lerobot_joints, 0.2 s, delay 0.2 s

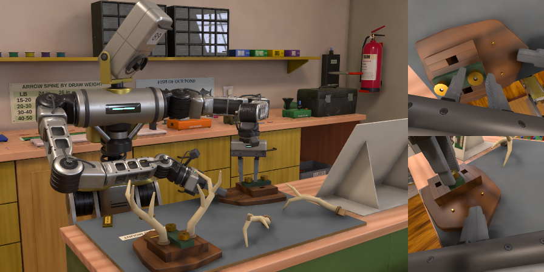R joints 59 3 -95 100 9 -39 -123, 354 242 40, 36 84 -41, 92 -40 0, 0. L joints 68 78 -67 120 -93 93 9, 357 334 76, 1 0 -100, -54 -84 0, 35. Torso joints 358. Base. Camera 1568 -394 456, -89 42 -17, 43 90 0
{"right_j1.pos": 59.4, "right_j2.pos": 3.1, "right_j3.pos": -94.8, "right_j4.pos": 100.3, "right_j5.pos": 8.8, "right_j6.pos": -39.1, "right_j7.pos": -122.9, "right_grip.pos": 0, "left_j1.pos": 67.9, "left_j2.pos": 78.1, "left_j3.pos": -67.2, "left_j4.pos": 120.2, "left_j5.pos": -93.3, "left_j6.pos": 92.8, "left_j7.pos": 8.5, "left_grip.pos": 31, "t1.pos": 357.7, "forward.pos": 0.0, "left.pos": 0.0, "turn_left.pos": 0.0}

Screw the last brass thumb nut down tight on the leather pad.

{"right_j1.pos": 59.7, "right_j2.pos": 2.9, "right_j3.pos": -95.5, "right_j4.pos": 99.5, "right_j5.pos": 10.1, "right_j6.pos": -39.5, "right_j7.pos": -123.0, "right_grip.pos": 0, "left_j1.pos": 68.9, "left_j2.pos": 78.2, "left_j3.pos": -68.2, "left_j4.pos": 120.2, "left_j5.pos": -93.1, "left_j6.pos": 92.6, "left_j7.pos": 62.7, "left_grip.pos": 31, "t1.pos": 356.7, "forward.pos": 0.0, "left.pos": 0.0, "turn_left.pos": 0.0}
